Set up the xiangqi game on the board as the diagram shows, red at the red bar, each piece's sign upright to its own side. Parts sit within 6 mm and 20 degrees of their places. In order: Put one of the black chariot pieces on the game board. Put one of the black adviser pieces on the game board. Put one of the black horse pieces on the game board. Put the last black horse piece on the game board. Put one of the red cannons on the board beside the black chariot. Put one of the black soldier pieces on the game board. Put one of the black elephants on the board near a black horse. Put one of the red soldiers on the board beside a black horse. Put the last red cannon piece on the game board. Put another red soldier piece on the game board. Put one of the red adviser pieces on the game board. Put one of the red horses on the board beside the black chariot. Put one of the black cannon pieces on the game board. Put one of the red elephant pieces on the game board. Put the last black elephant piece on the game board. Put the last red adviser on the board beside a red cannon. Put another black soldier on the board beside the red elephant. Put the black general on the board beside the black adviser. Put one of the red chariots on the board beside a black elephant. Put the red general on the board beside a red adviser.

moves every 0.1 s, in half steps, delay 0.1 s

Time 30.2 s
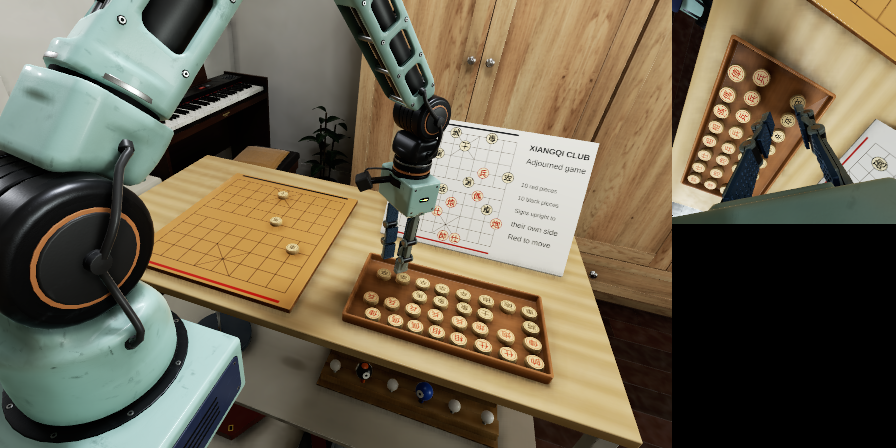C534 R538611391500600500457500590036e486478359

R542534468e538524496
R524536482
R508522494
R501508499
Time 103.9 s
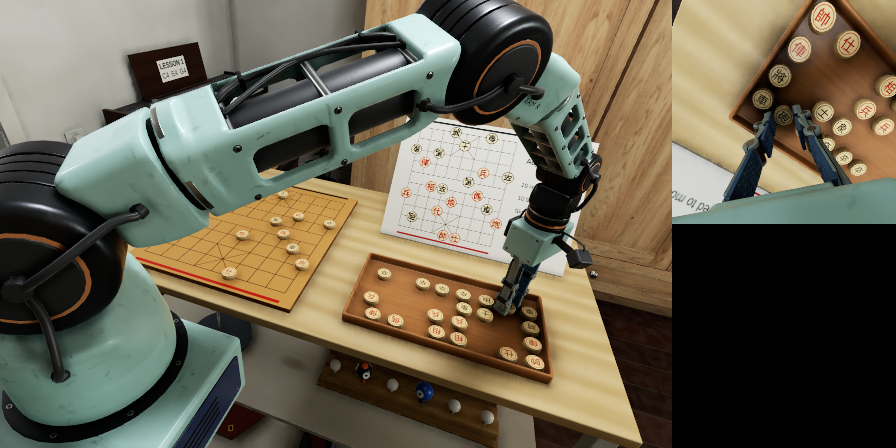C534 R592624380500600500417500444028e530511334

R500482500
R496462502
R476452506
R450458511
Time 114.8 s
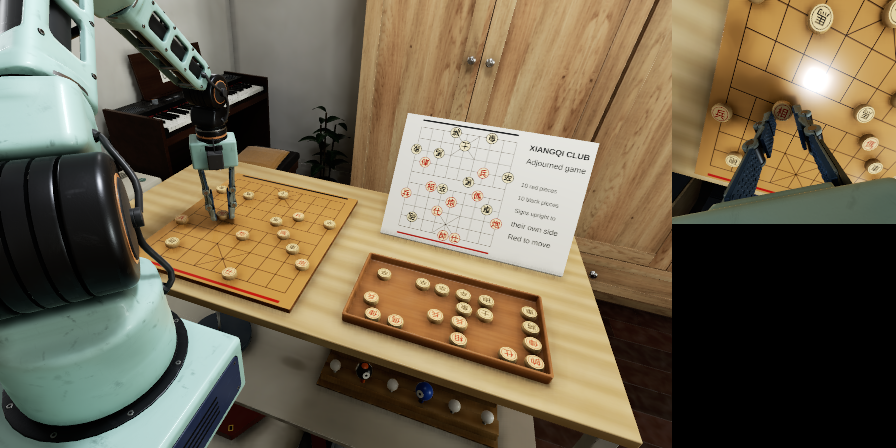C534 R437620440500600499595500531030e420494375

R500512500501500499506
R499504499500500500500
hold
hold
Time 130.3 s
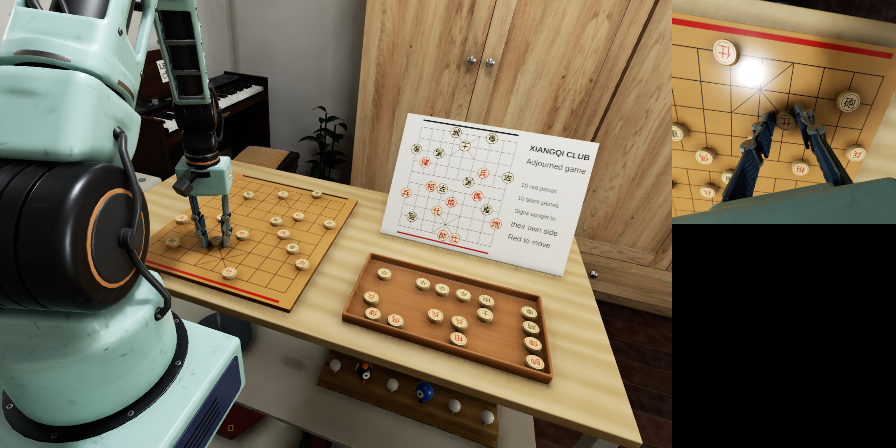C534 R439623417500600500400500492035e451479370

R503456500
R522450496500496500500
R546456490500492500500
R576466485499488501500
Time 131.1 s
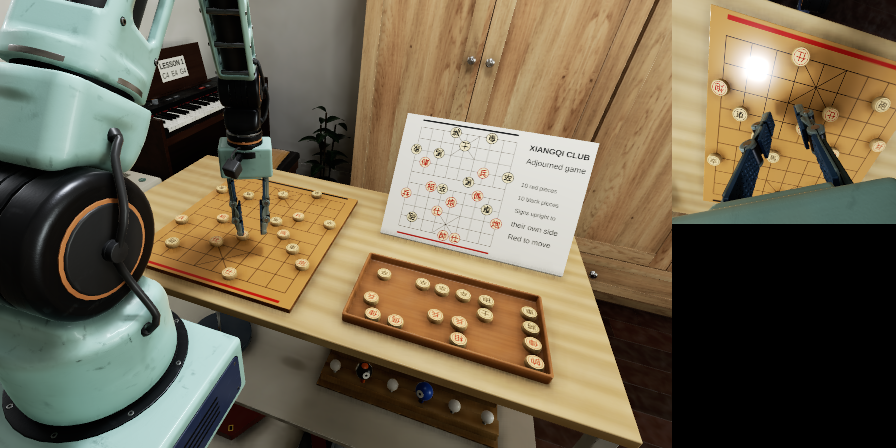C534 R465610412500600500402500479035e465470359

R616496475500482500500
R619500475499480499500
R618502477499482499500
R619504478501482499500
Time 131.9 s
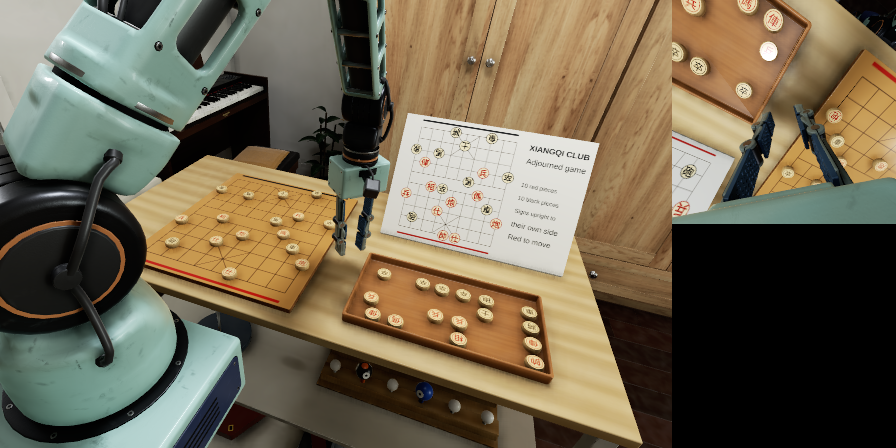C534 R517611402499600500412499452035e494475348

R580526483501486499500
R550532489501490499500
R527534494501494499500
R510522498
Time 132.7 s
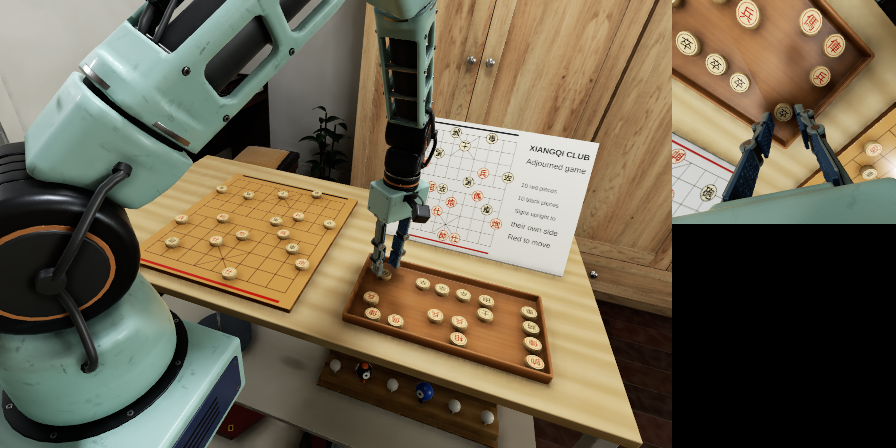C534 R533619398500600500417500444035e507483346

hold
R501518501
R501536501500500500465
R501530501
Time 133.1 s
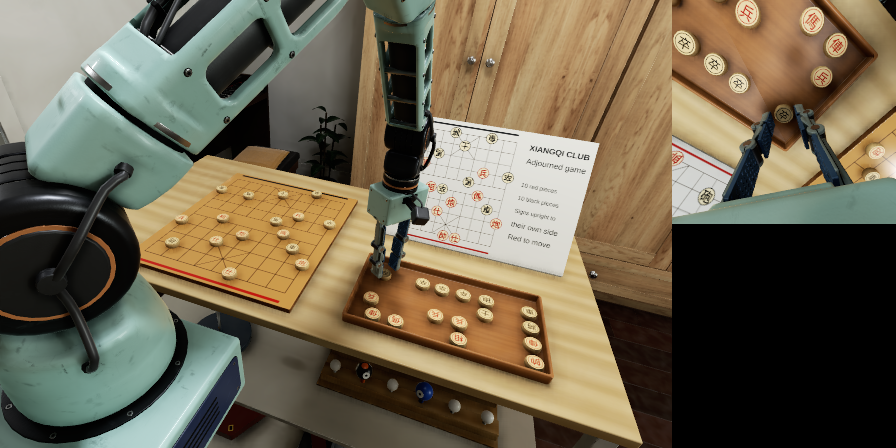C534 R533621399500600500418500443035e507484347

hold
hold
R500482500
R497460503
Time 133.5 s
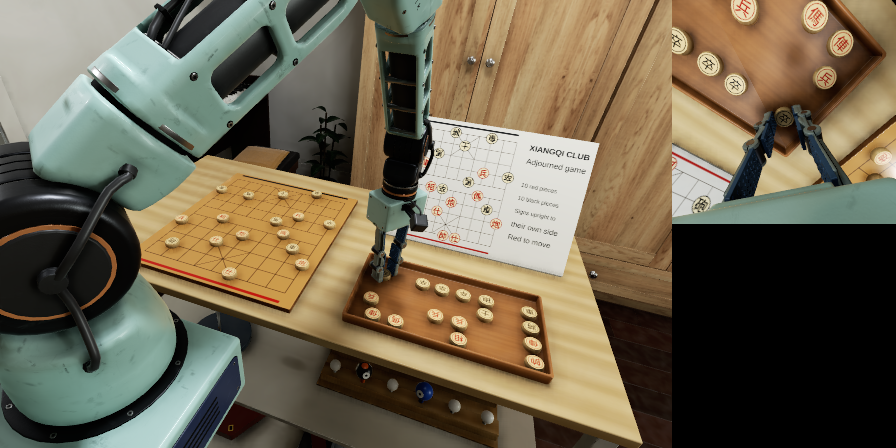C534 R533623399500600500418500443028e508487348

R484448509
R461450516
R432460531
R410474543
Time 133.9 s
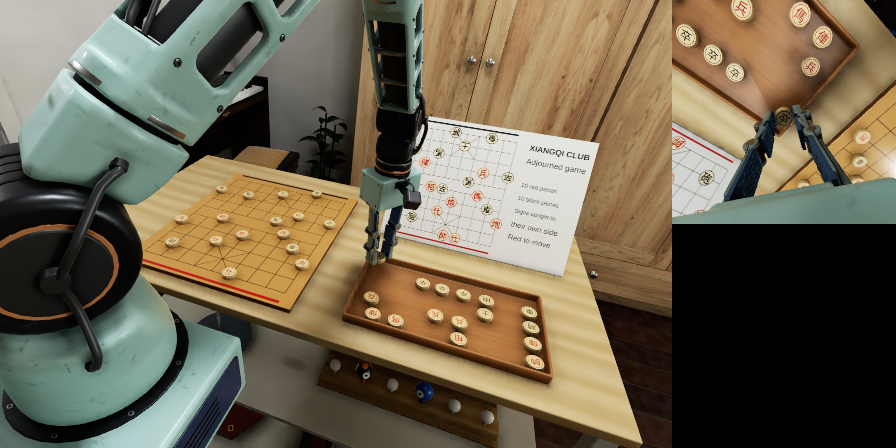C534 R527613401500600500417501444028e503480346

R398486548
R392490551
R391494550
R391496550
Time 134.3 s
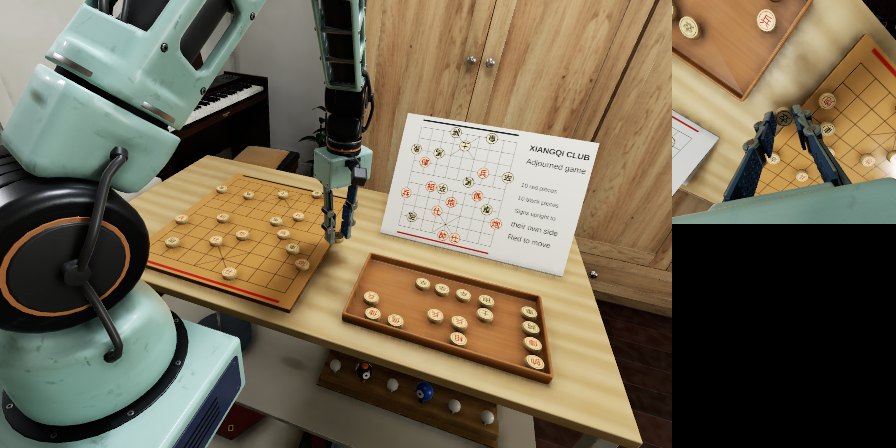C534 R504609412501600500418500443028e491476352

R390498551
R391500553501498501500
R392502551
R392504551
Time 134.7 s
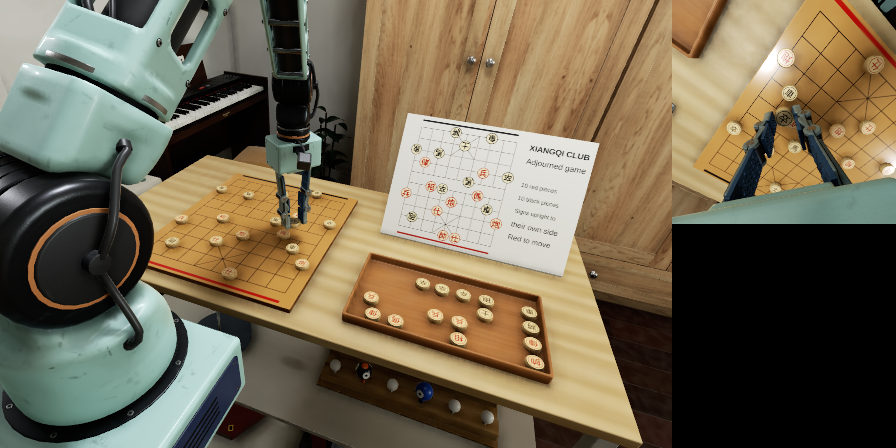C534 R480609423500600500418500443028e480477360

R391508550
R394512550
R407516543
R425520535
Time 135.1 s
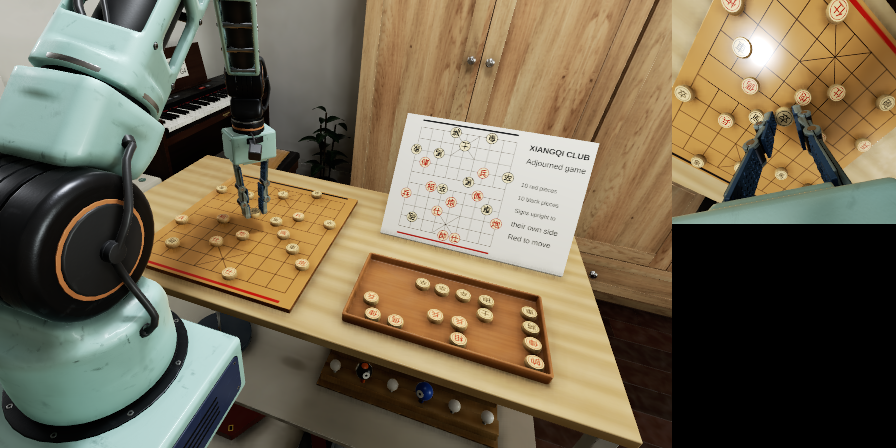C534 R456611434500600500418500443028e468481369

R449528524
R471534514
R488534505
R496532502
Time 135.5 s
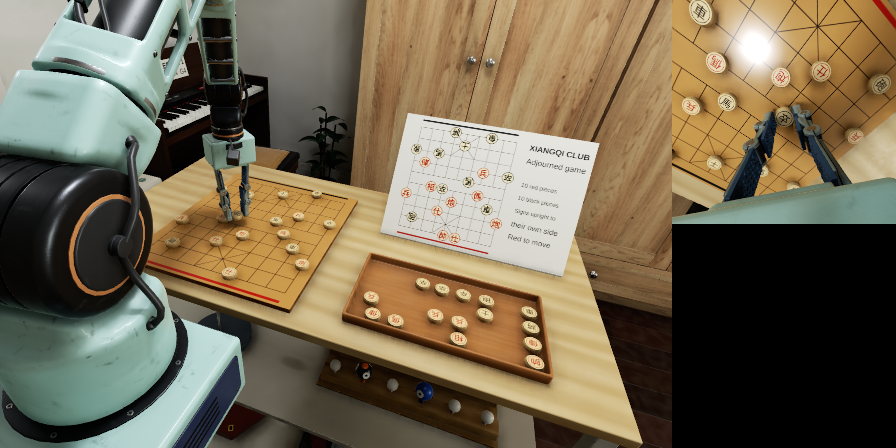C534 R446618438500600500418500443028e462487376

R500524500
R501516501500500500510
R501508499500500500507
hold
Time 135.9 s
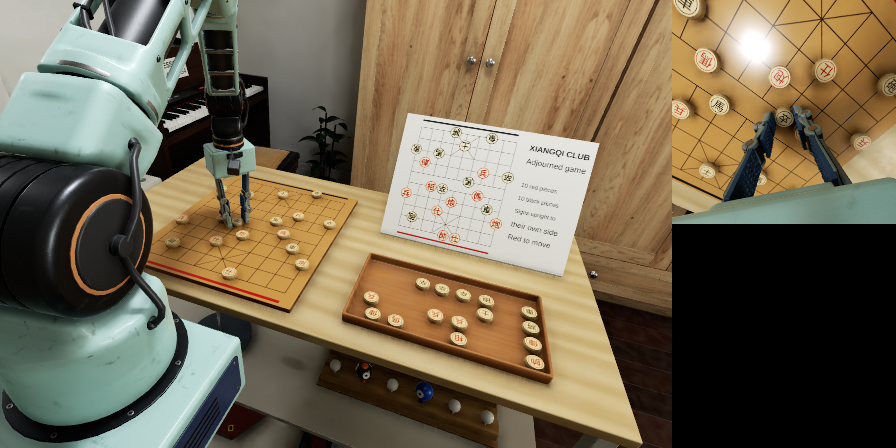C534 R446622438500600500418500443034e461490378

hold
hold
hold
R500478500
R504458498
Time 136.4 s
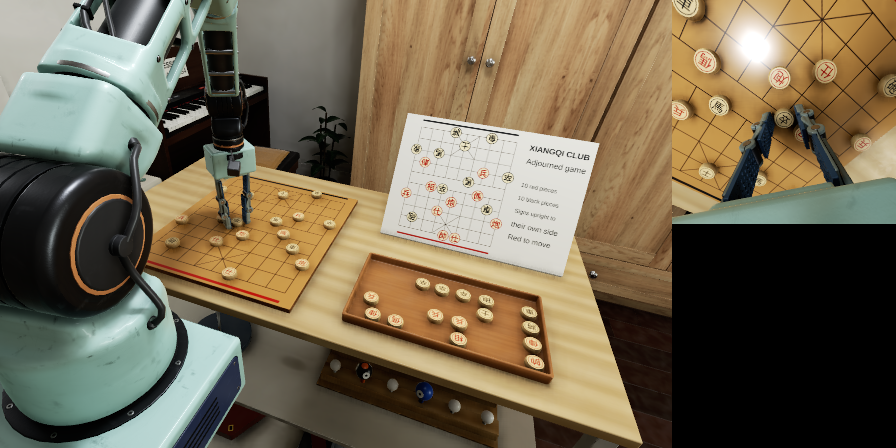C534 R446622438500600500418500443036e461490378

R522452490500504500500
R546460479500506500500e531468469
R573470463500508500500
R595478454500512500500
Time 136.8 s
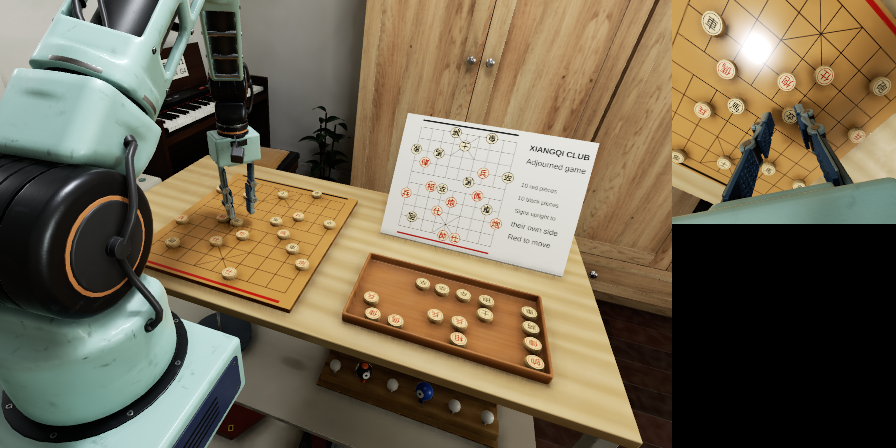C534 R451613436500600501417500445036e464484373

R608486449499514501500
R612490447497516500500
R612494444499516499500
R610494446500516500500
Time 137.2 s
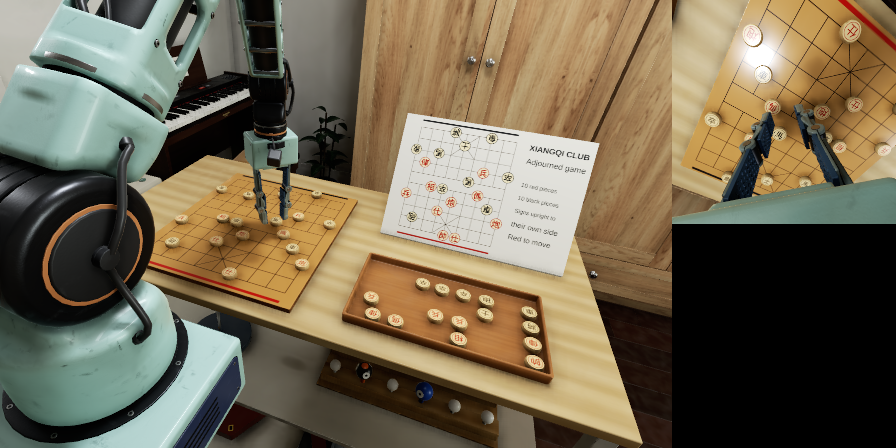C534 R474610425500600500411500454036e475477363

R609496447500516500500
R610498449499516499500
R610500446499514499500
R613500446500516500500
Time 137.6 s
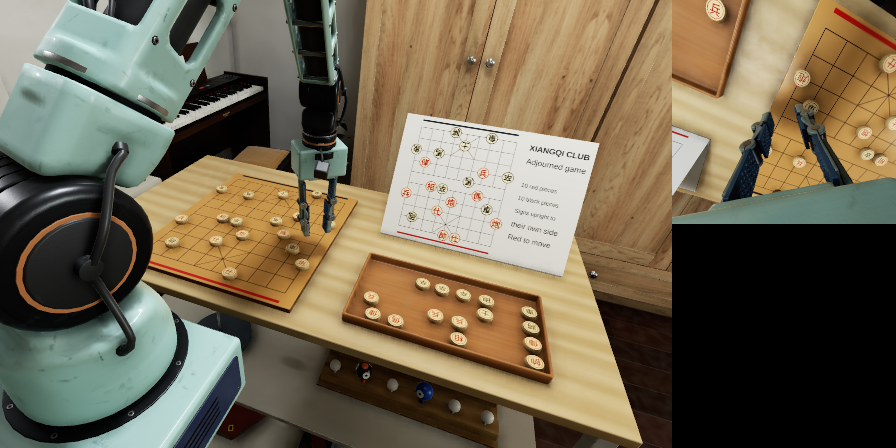C534 R498609414500600501406500465036e486475355

R610498446500516500500
R609500447499514499500
R612502447499516499500
R610502446500516500500
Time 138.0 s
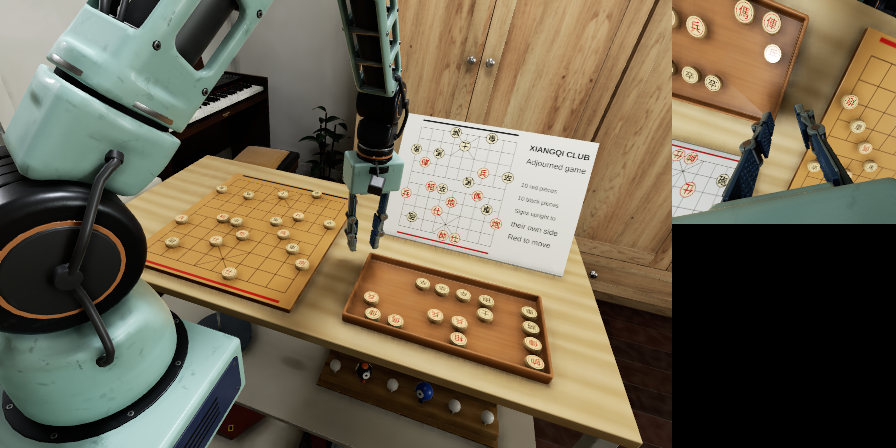C534 R523609402500600500403500476036e496476347

R610500446500516500500
R609502447499514499500
R610504449500514497500
R610506446501516499500
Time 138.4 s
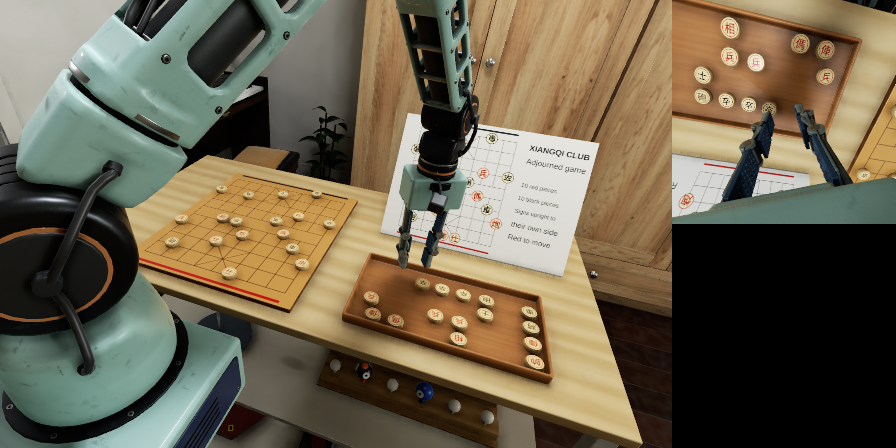C534 R548609390499600500401499487036e507480341

R612506444500516500500
R612508447499516499500
R610510449500516497500
R609514447500516497500
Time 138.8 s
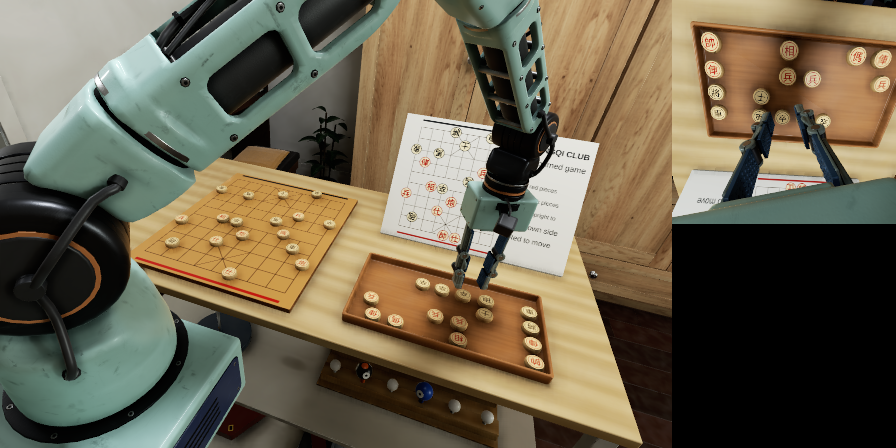C534 R573610379499600500400499499036e517489335

R592520454501512499500
R577524462501510499500
R552528474500508497500
R532532486500506497500
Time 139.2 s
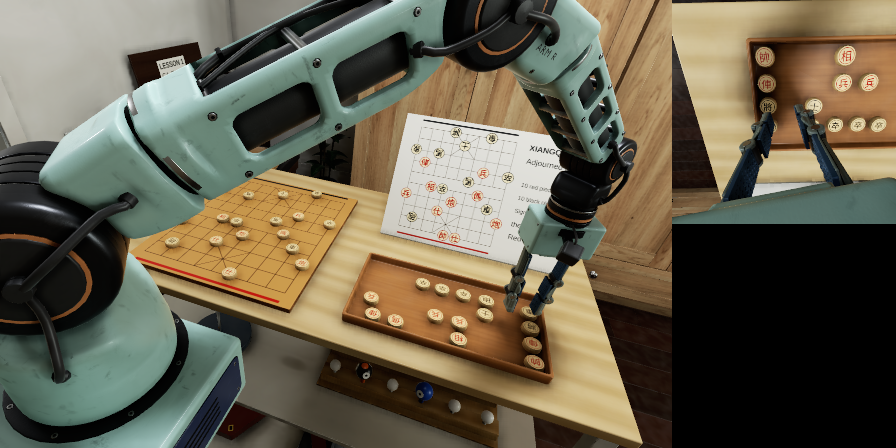C534 R593614369499600500400499509036e527501331

R512522495
hold
hold
hold
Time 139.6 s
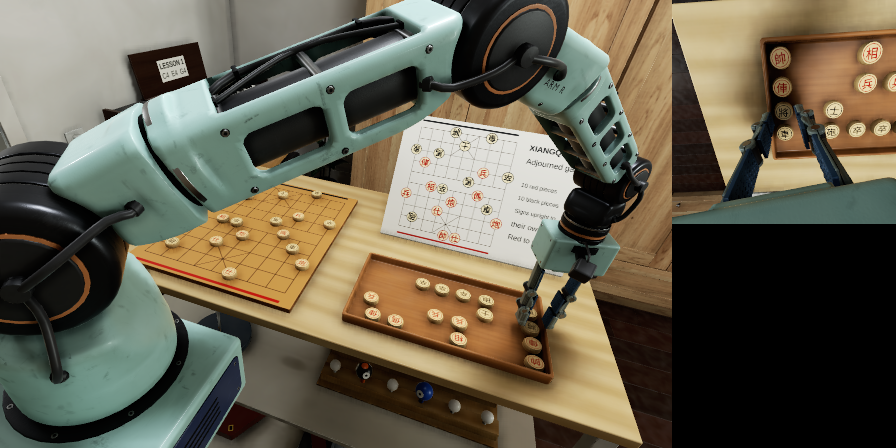C534 R598619367500600500401500512036e530506331

R503504500500500500478
R503508500
R501508499500500500465
hold
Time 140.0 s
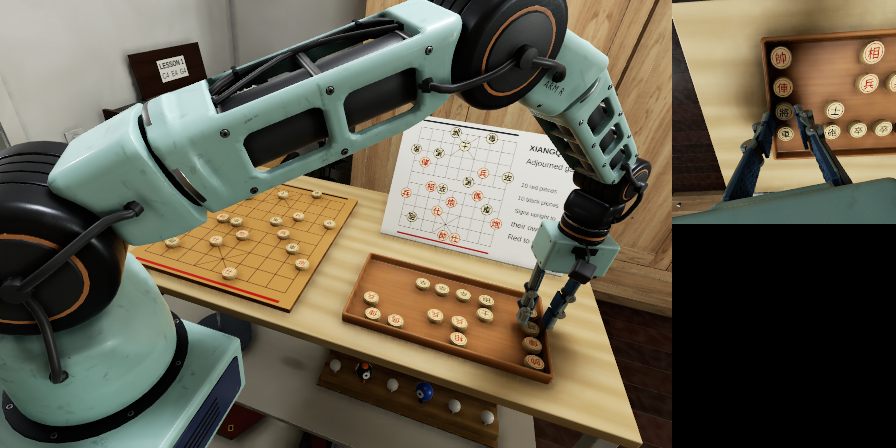C534 R598619367500600500401500512029e530507331

hold
hold
R500506500
R500518500
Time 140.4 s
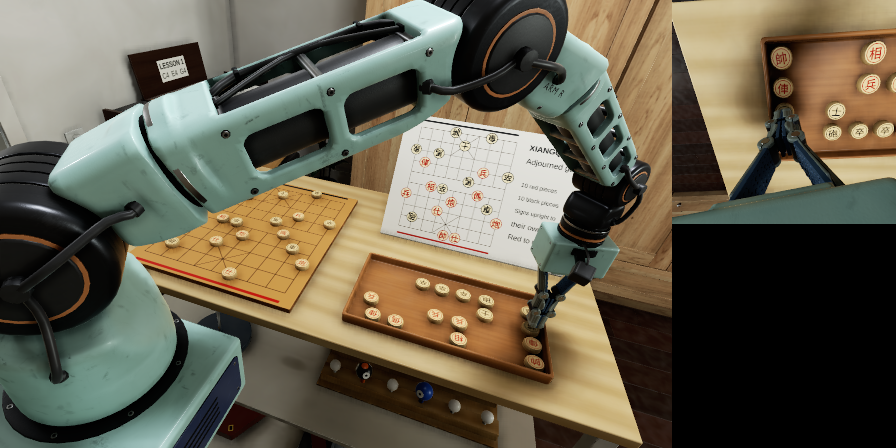C534 R598620366500600500401500512000e530507331

R499522501
R495512503
R492504503
R489506503
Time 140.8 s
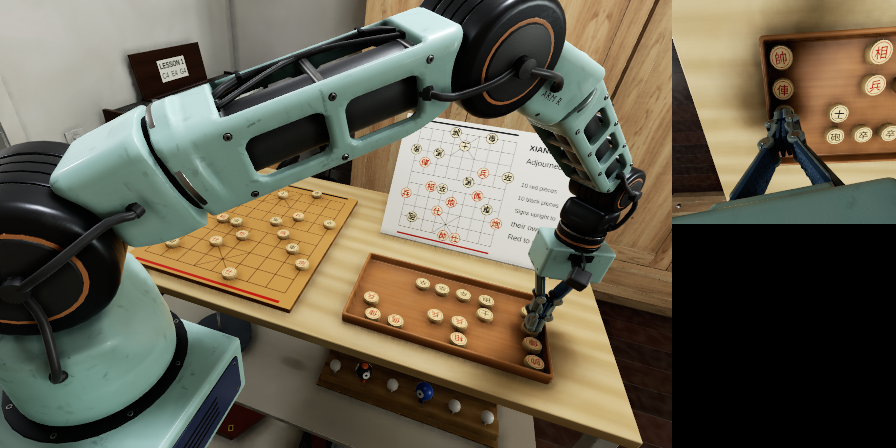C534 R598622367501600500401501512000e530508332

R488506505
R488506505
R488506505
R488506505
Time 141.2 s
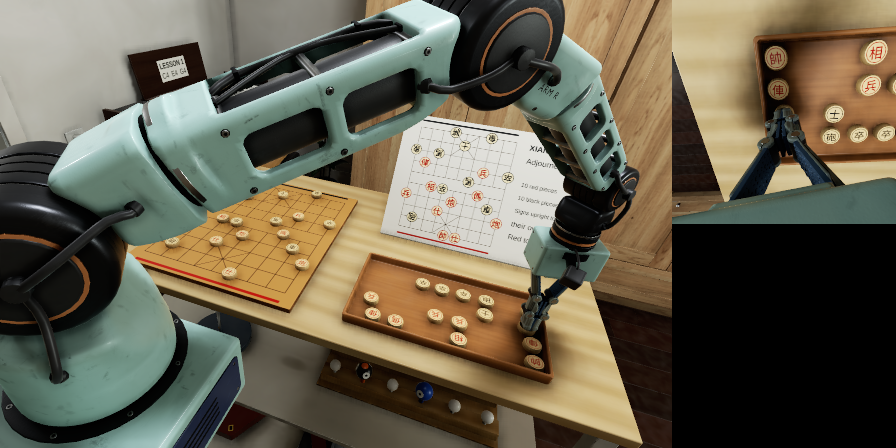C534 R596622367501600500401501512000e530507332

R488506505
R488506505
R488506505
R488506505
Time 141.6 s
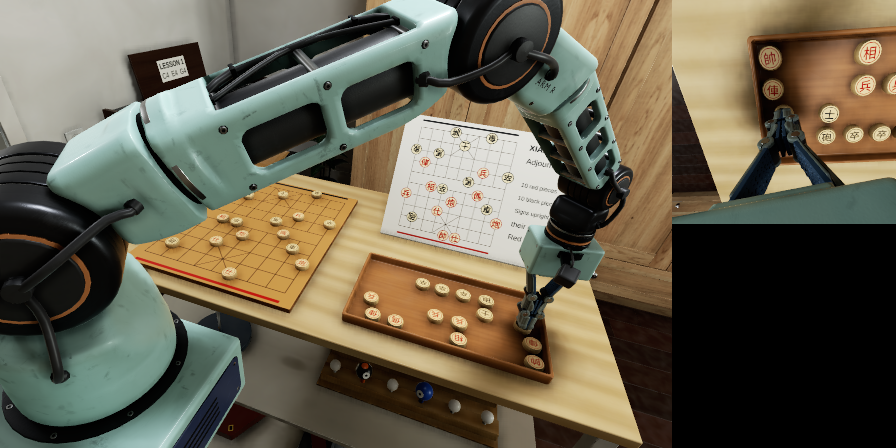C534 R594622368501600500401501512000e529506332

R488506505
R488506505
R489496503
R493482502
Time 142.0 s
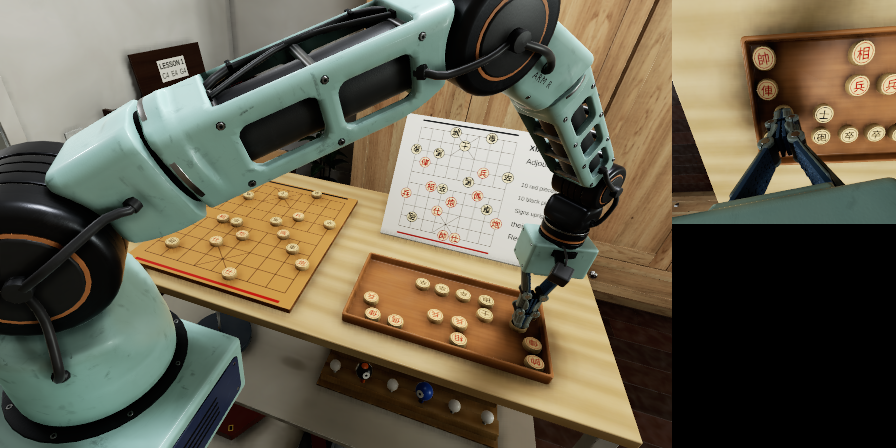C534 R592622368501600500401501512000e528504333

R501474499506500500535
R504482496520502499500
R507492493530500497500
R509494492532500497500
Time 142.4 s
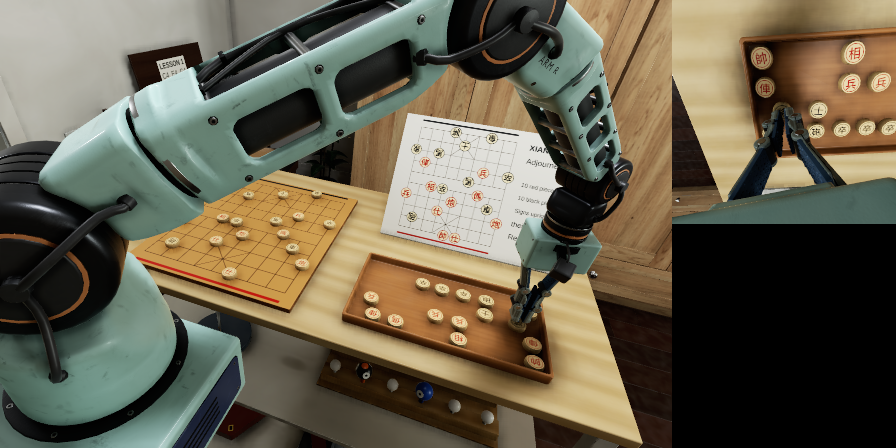C534 R592619368501600507401500513012e528500328

R507494495525500496500
R503498497513500498500
hold
hold
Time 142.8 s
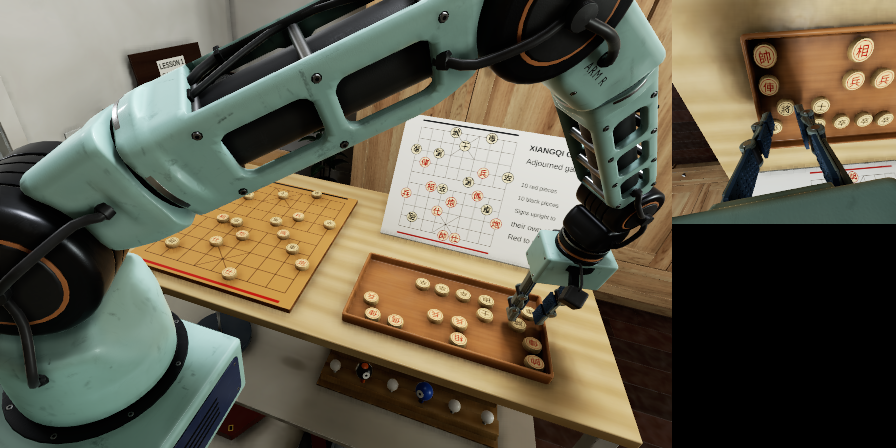C534 R593618367503597524401500512035e529498316

R501500499
hold
hold
R497506500
R494514500
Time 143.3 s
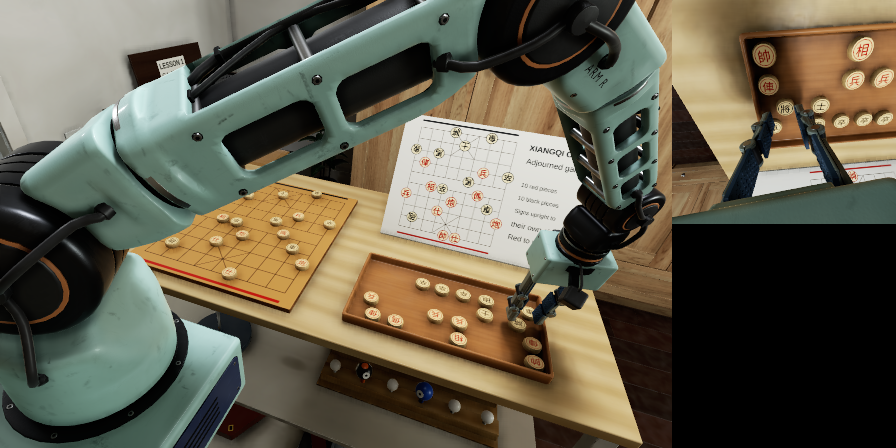C534 R593618367503597524401500512035e529498316

R494524500
R499528499500500500465
R500520500
hold
